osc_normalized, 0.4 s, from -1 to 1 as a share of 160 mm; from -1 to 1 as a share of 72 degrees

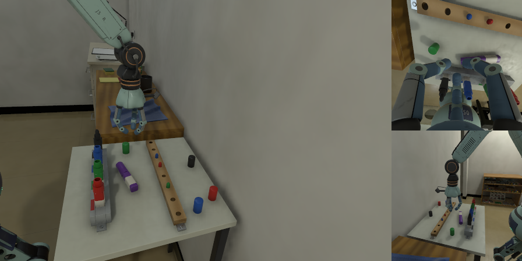R 451 103 142, 1 0 -100, -32 -95 -1, 24, tips 0 -20 147, 17 10 147, -17 10 146. Base. Camera 375 -611 519, 36 81 -46, 93 -35 11

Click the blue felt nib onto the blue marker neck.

[0.454, -0.075, -0.362, -0.002, 0.007, 0.054, 0.66, 0.000, 0.000, 0.000, 0.000, 0.000, 0.000, 0.000, 0.000, 0.000, 0.000, 0.000, 0.000]
